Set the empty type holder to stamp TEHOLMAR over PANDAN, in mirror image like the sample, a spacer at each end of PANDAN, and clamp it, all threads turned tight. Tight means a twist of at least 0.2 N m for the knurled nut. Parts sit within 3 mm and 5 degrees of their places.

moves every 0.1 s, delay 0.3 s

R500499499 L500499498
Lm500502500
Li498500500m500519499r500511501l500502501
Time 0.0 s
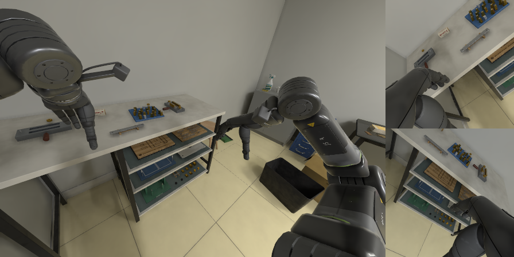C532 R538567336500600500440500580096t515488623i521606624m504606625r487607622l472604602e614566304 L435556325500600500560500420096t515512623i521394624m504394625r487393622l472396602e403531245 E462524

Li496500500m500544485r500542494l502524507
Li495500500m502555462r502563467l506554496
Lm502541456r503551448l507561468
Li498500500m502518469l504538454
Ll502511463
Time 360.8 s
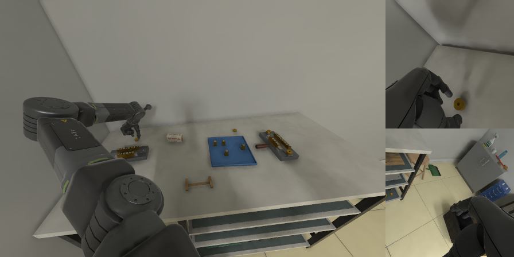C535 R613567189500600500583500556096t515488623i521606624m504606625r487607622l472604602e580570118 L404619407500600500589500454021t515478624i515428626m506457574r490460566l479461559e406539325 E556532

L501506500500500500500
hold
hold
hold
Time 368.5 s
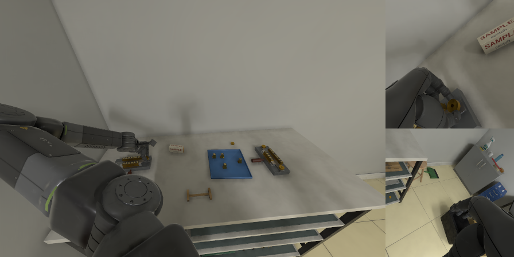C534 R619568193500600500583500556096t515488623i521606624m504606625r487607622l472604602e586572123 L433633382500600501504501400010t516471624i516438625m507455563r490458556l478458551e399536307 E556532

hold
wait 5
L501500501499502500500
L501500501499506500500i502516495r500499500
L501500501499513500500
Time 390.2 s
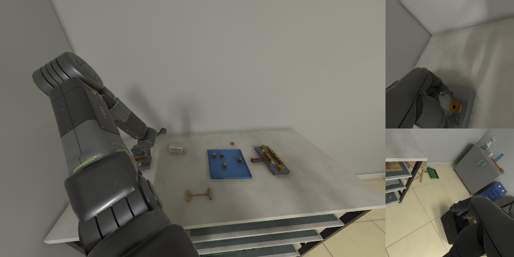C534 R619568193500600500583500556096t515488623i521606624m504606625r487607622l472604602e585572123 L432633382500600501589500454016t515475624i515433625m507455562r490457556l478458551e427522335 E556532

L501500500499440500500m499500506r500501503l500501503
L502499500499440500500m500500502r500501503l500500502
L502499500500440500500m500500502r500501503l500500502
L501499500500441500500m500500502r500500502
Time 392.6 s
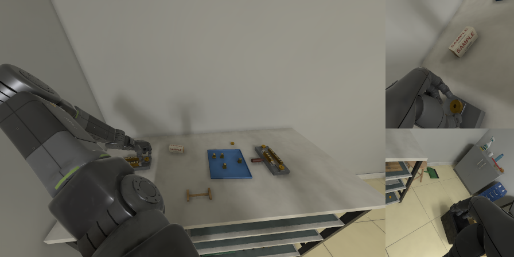C534 R619568193500600500583500556096t515488623i521606624m504606625r487607622l472604602e586572123 L432633381501600500466500406018t515476625i515431625m506456574r490460566l478461560e403527310 E555532

L501503501500487501500
L500502501
hold
hold
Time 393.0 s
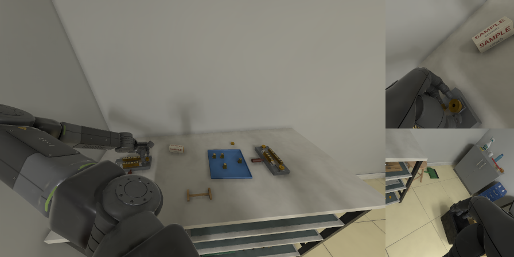C534 R619568193500600500583500556096t515488623i521606624m504606625r487607622l472604602e586572123 L432634381500600500502500400018t515476625i515431625m506456574r490460566l478461560e398538306 E556532

L501499500
hold
hold
hold
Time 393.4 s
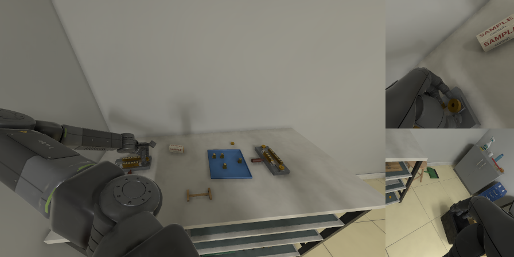C534 R619568193500600500583500556096t515488623i521606624m504606625r487607622l472604602e586572123 L432634381500600500504500400018t515476625i515431625m506456574r490460566l478461560e398538306 E556532

L501500500
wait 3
L502499500t500493500i500505500
L502498499
L502498499500501500500t500493500i500505500
L501499500500503500500t500498499i500502499
L501499501500511500500t501493498i501508498m500500499r500499499l500500499
L501499501499520500500t501486496i502514496m500500497r500500497l501500497
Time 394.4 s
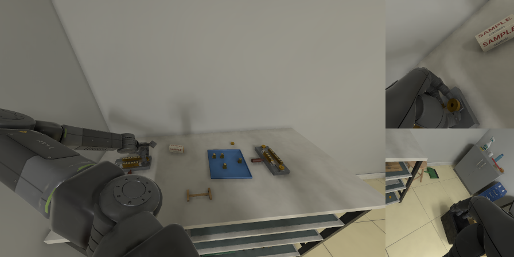C534 R619568193500600500583500556096t515488623i521606624m504606625r487607622l472604602e586572123 L433634381500600500503500400011t515471625i515434626m506456574r490460566l478461560e398538306 E556532

L501499500499530500500t502482494i503518494
L501499501500538500500m500500497r500500497l501499497
L501498502501546500500t500483495m500500497r500500497l501499497
L502498502500552500500m500500497r500500497e536483542
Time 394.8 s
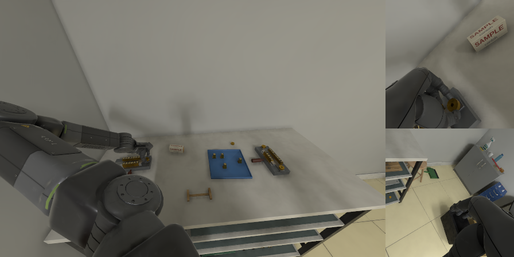C534 R619568193501600500583499556096t515488623i521606624m504606625r487607622l472604602e586572123 L433634381500600499479499402009t516469624i515436625m506456572r490460564l479461557e402531309 E556532

L503498500499557499500i502515495m500500497r500500497l500500498
L502498500499559499500t499481494m500500497r500499497l500500498
L502499500499559499500
L502498500499559500500m500500497r500499498l500499498
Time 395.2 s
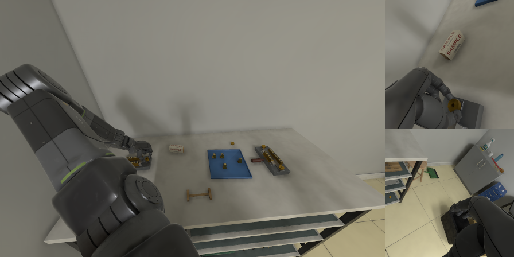C534 R619568193500600500583500556096t515488623i521606624m504606625r487607622l472604602e586572123 L432635381499600500422499437009t517470625i516437625m507456568r490460560l479460554e415524325 E556532

L502498499500560500500
L502498500500559500500
L502498500499546500500t498482494m500499498r500499499l500499499
L502498500499532500500
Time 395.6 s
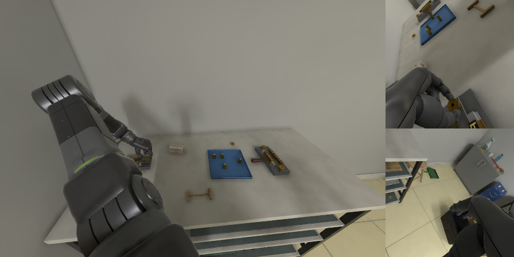C534 R619568193501600500583500556096t515488623i521606624m504606625r487607622l472604602e586572123 L433635381499600500401499513009t517470625i516437625m507456565r490459558l479459552e420533335 E556532

L502498500500522500500
L502498500500520500500r499499499
L502498500500520500500
L502498500500521500500
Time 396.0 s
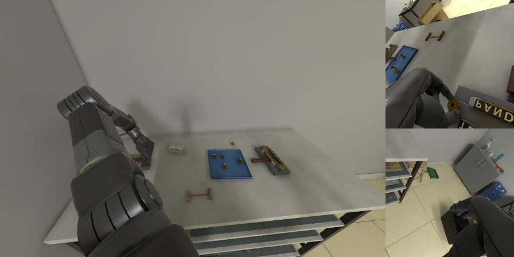C534 R619568193501600500583500556096t515488623i521606624m504606625r487607622l472604602e586572122 L432635381500600500420500560009t516470624i515437625m507455563r490458557l478458551e423540340 E556532

L502498500500533500500
L502498499500548500500
L502498499499557500500
L502498499499559501500
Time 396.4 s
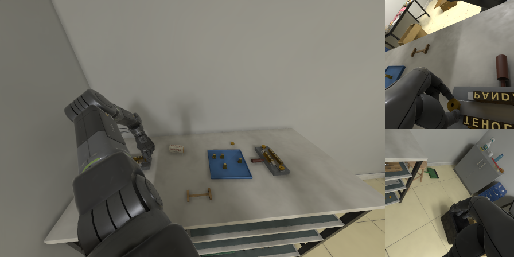C534 R619568193501600500583500556096t515488623i521606624m504606625r487607622l472604602e586572123 L433635381500600500444500583009t516470624i515436625m507455563r490458556l478458551e424543342 E556532

L502498499500560501500
L502498499500561500500
L502498499500561500500
L502498499500560500500e499482494
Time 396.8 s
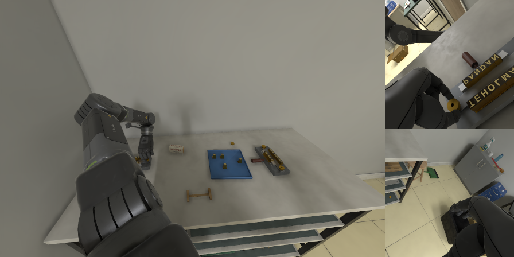C534 R619568193501600500583500556096t515488623i521606624m504606625r487607622l472604602e586572122 L432635381500600500518500598009t516470624i516437625m507455563r490458556l478458551e426545343 E556532

L502498499500561500500
L501498499500560500500
L501498499500560500500
L501498499500560500500
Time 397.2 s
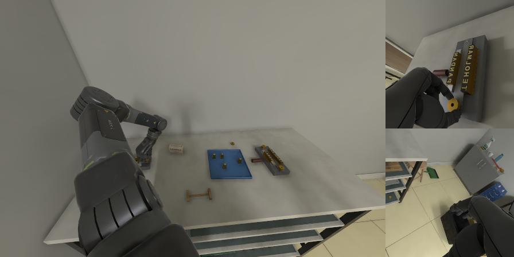C534 R619568193500600500583500556096t515488623i521606624m504606625r487607622l472604602e586572122 L432634381500600500585500553009t516469624i515436625m507455563r490458556l478458551e426538342 E556532

L501498500500560500500
L501498500500559500500
L501498500500554500500
L501498500500546500500
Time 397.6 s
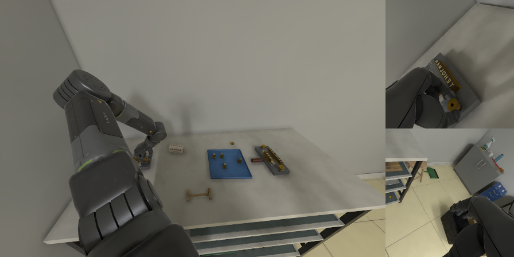C534 R619568193501600500583500556096t515488623i521606624m504606625r487607622l472604602e585572122 L432635381500600500597500475009t515469624i515436625m507455563r490458556l478458551e426525337 E556532

L501498500500534500500
L501498500500523500500
L501498500501512500500
hold
